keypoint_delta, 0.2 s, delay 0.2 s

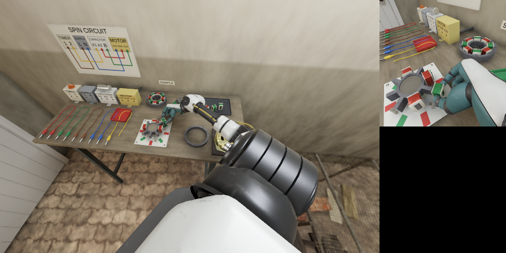R -144 630 534, -54 73 -42, -62 0 79, 11, tips 15 29 124, 15 65 125, 7 45 62, -10 42 56, -22 42 51. Base. Head -49 52. Camera 685, 0 79 61, 100 0 0

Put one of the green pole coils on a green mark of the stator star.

R500502500494500509507500492t501513496i502487497m500500500r500499501l501500500 B500500500
